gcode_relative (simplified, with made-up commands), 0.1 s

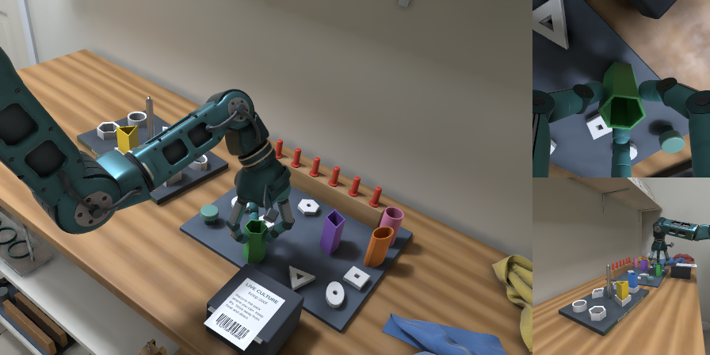R 482 -137 81, 0 1 -100, -25 97 1, 38, tips 0 -27 152, 24 14 152, -24 14 152. Base. Camera -79 -485 711, 68 41 -61, 58 -81 10

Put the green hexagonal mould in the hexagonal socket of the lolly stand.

G91 G1 X0.0 Y0.0 Z0.0 A0.0 B0.0 C0.0 S35.9
